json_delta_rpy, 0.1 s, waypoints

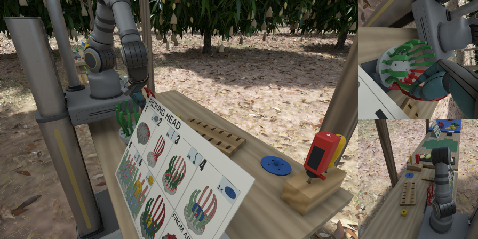R 139 -291 198, 41 -9 -91, -23 95 -20, 0, tips 12 33 104, 13 48 105, 5 38 54. Base. Camera -66 -902 479, 43 77 -46, 87 -49 0

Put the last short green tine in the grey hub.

{"arm": {"position": {"x": 1.5, "y": -3.4, "z": -14.3}, "rotation": {"roll": 1.3, "pitch": 0.5, "yaw": 0.0}, "thumb": {"thumb_x": 1.0, "thumb_y": 9.2, "thumb_z": -3.3}, "index": {"index_x": 1.0, "index_y": -8.8, "index_z": -2.9}, "middle": {"middle_x": 0.0, "middle_y": 0.0, "middle_z": -0.1}}, "base": {"forward": 0.7, "left": 0.0, "turn_left": 0.0}}
